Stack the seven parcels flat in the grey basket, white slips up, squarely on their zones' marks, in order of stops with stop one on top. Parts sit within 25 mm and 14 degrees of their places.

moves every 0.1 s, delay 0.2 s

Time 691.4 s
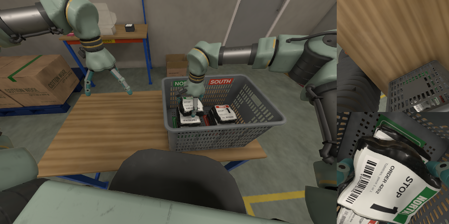C551 R526603349500600500492500600105t500435647i549528647m448530647e584528311 L439574347500600500495500600142t500593640i581453640m419453640e385521303

R500519499500499501500
R500522499
R501520499
R501515499500500500500
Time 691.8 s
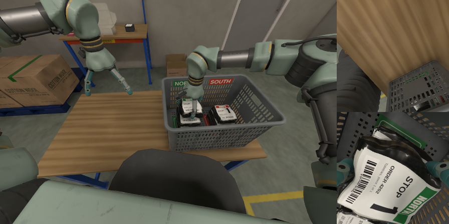C551 R525608349500600500491500600105t500435647i549528647m448530647e584532312 L439574347500600500495500600142t500593640i581453640m419453640e385521303

R501509499
R500505499
Rt500498501i500500501m501499501
R501499498t500483499i518511499m484509499
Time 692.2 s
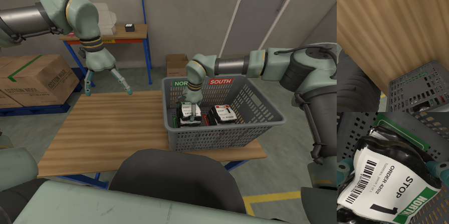C551 R525613349500600500491500600105t500435647i549528647m448530647e583535313 L439574347500600500495500600142t500593640i581453640m419453640e385521303

Rt500477495i529517494m474515494
Rt500479493i527516491m476514492
Rt500487495i515509494m486508494
Rt500497499i505503497m495503497
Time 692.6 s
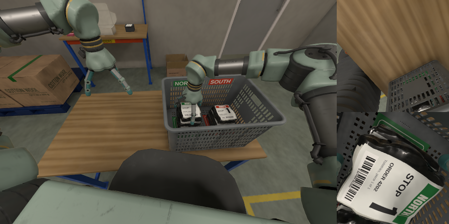C551 R525613349500600500491500600142t500410641i578545641m422545641e583535313 L439574347500600500495500600142t500593640i581453640m419453640e385521303

Rt500499499
R500498499t500499499
R500492499t500499499
R500484499
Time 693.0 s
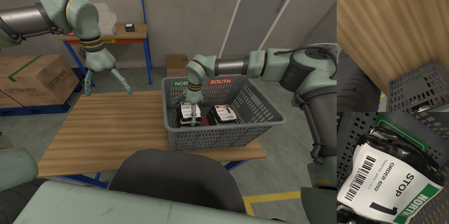C551 R525613349500600500491500600142t500407640i580546640m419546640e583535313 L439574347500600500495500600142t500593640i581453640m419453640e385521303

R501468499
R501454499
R501442499
R501438499
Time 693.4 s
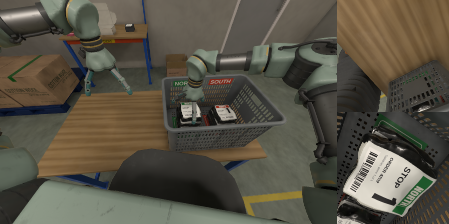C551 R525604349500600500491500600142t500407640i580547640m419546640e584529312 L439574347500600500495500600142t500593640i581453640m419453640e385521303

R501439498
R500441498
R500451498
R501463499
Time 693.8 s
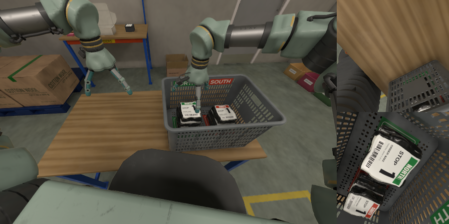C551 R525581349500600500491500600142t500407640i580547640m419546640e583516308 L439574347500600500495500600142t500593640i581453640m419453640e385521303

R501479499
R501489499
hold
hold
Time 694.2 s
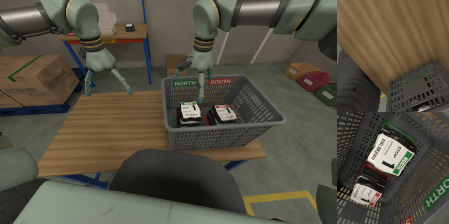C551 R525573349500600500491500600142t500407640i580547640m419546640e581510305 L439574348500600500495500600142t500593640i581453640m419453640e385521303

hold
hold
hold
hold
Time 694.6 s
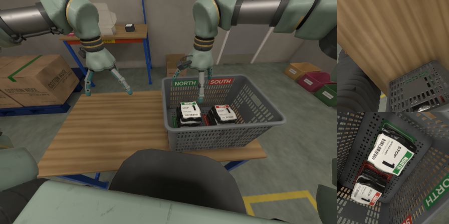C551 R525573349500600500491500600142t500407640i580547640m419546640e581510305 L439574347500600500495500600142t500593640i581453640m419453640e385521303

hold
hold
hold
hold
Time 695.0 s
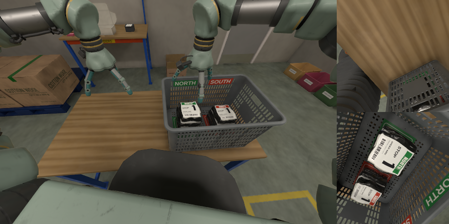C551 R525573349500600500491500600142t500407640i580547640m419546640e581510305 L439574347500600500495500600142t500593640i581453640m419453640e385521303

R501499499
done
